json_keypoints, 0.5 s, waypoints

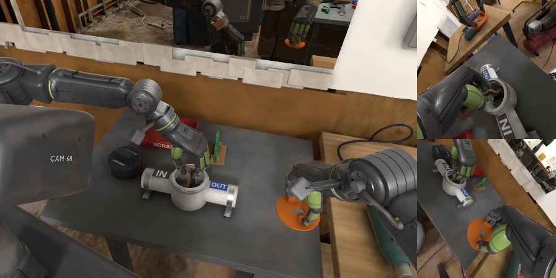R 400 -222 173, -1 -1 -100, 78 63 -1, 49, tips 15 14 124, 21 78 125, 4 79 125, -12 72 122, -28 74 109. L 432 47 99, 1 -1 -100, -25 97 -1, 14, tips 15 -31 124, 21 -61 125, 4 -60 125, -13 -60 122, -28 -62 109. Base. Camera 1 -198 636, 69 32 -65, 45 -89 5
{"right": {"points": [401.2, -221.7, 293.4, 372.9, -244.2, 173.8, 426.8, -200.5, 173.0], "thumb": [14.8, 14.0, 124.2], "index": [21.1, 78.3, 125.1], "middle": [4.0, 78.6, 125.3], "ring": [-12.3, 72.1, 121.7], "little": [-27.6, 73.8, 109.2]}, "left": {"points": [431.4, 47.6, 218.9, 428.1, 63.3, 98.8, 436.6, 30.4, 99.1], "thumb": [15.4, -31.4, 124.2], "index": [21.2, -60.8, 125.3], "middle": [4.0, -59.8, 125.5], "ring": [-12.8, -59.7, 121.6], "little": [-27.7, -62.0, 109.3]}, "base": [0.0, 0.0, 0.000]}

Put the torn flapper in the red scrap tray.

{"right": {"points": [401.3, -221.7, 293.5, 378.6, -239.6, 173.9, 421.3, -205.0, 173.2], "thumb": [14.7, 27.2, 123.1], "index": [21.0, 70.6, 124.2], "middle": [4.1, 72.8, 124.2], "ring": [-12.3, 72.8, 121.7], "little": [-27.5, 73.7, 109.2]}, "left": {"points": [432.5, 46.9, 213.6, 430.1, 56.1, 93.6, 435.3, 36.8, 93.7], "thumb": [15.5, -35.8, 124.3], "index": [21.1, -51.6, 125.4], "middle": [4.0, -54.3, 125.3], "ring": [-12.8, -51.7, 121.7], "little": [-27.8, -54.0, 109.3]}, "base": [0.1, 0.0, 0.000]}
